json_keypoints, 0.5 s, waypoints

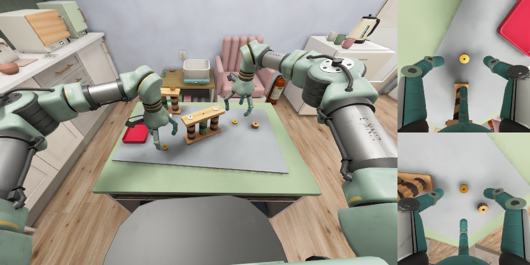R 658 -227 111, 0 0 -100, -1 -100 0, 85, tips 0 -51 147, 44 25 147, -44 25 146. L 507 123 91, 0 -1 -100, 54 84 0, 84, tips 0 50 147, 43 -25 146, -43 -25 147. Base. Camera 107 -5 534, 69 -4 -73, -6 -100 0
{"right": {"points": [657.7, -226.7, 231.1, 658.4, -174.1, 111.1, 657.8, -279.4, 111.2], "thumb": [0.0, -50.9, 146.6], "index": [43.9, 25.2, 146.7], "middle": [-43.7, 25.0, 146.5]}, "left": {"points": [506.2, 124.1, 211.3, 534.8, 167.0, 91.2, 478.7, 79.9, 91.4], "thumb": [0.0, 50.2, 146.6], "index": [42.9, -25.1, 146.3], "middle": [-42.8, -24.8, 146.7]}, "base": [0.0, 0.0, 0.000]}

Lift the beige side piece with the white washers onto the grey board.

{"right": {"points": [632.9, -165.4, 316.2, 654.3, -116.1, 196.2, 612.3, -214.9, 196.2], "thumb": [0.0, -51.2, 146.6], "index": [45.5, 25.7, 146.5], "middle": [-44.7, 25.7, 146.4]}, "left": {"points": [512.2, 110.4, 296.7, 557.4, 139.2, 176.8, 468.2, 81.4, 176.5], "thumb": [0.0, 50.7, 146.6], "index": [44.0, -25.9, 146.3], "middle": [-43.8, -25.5, 146.8]}}
